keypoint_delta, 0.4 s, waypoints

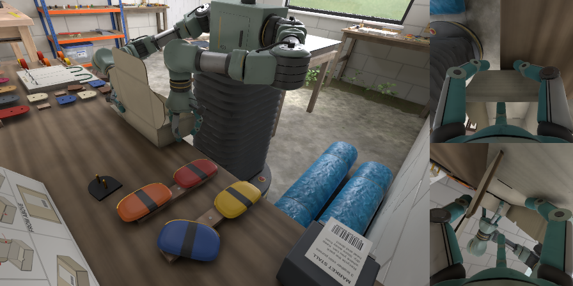R -256 386 745, 66 43 -62, 68 1 73, 102, tips 0 -63 147, 46 27 146, -53 31 147. L -80 413 615, 2 100 -2, -27 -1 -96, 56, tips 0 33 146, 28 -16 147, -36 -22 147. Base. Camera 1242, 4 59 81, 100 -6 0

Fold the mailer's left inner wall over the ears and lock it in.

R499517502480498478516507521t500504500i554506482m500500500 L496500497499501517493499495t500492500i492505500m501502500 B500500500
